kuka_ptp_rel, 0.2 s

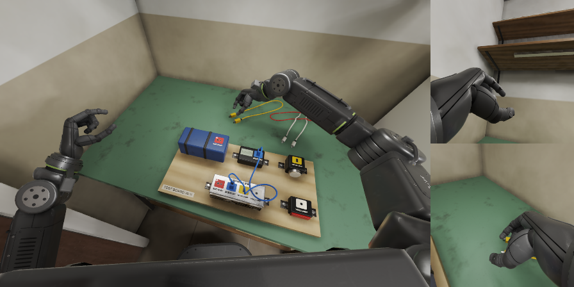R joints 63 40 -62 84 79 -56 38, 609 -112 102, -20 52 -83, 98 18 -12, 19, tips 12 17 104, 12 61 105, 6 37 62, -8 34 55, -18 33 50. L joints -23 28 23 135 107 -17 -22, 431 255 239, 69 -71 -16, -53 -34 -78, 15, tips 13 -20 105, 13 -59 105, 6 -37 62, -8 -34 55, -18 -33 50. Torso joints 669. Base. Head -3 53. Camera 127 -3 531, 60 -3 -80, -5 -100 0

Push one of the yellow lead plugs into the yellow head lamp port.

R: PTP_REL {A1 -2.72, A2 -3.12, A3 4.09, A4 -10.25, A5 10.03, A6 -0.48, A7 -17.17}
R: GRIP(19.1)
L: GRIP(14.4)
